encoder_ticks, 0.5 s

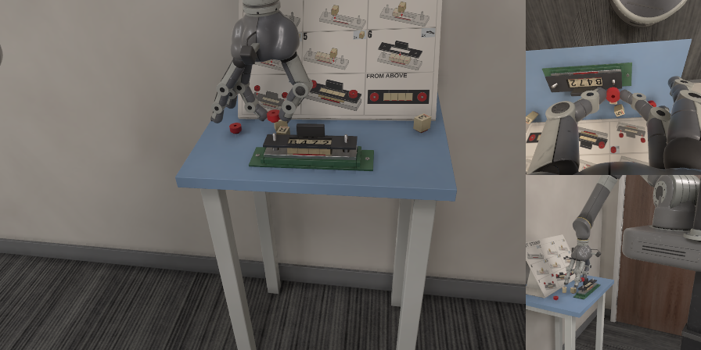R joints 38 56 25 105 -55 33 -85, 548 -160 102, 0 0 -100, -9 100 0, 21, tips 0 -24 175, 30 99 175, 0 21 178, -30 97 176. Torso joints 922. Base. Camera -114 -489 477, 72 40 -57, 42 -90 -11
2485,2691,2327,3248,1422,2428,1076,21,0,-24,175,30,99,175,0,21,178,-30,97,176,922,0,0,2048

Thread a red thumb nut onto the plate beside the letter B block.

2505,2712,2335,3243,1428,2421,1056,6,0,-19,174,30,97,176,0,13,175,-30,97,176,922,0,0,2048
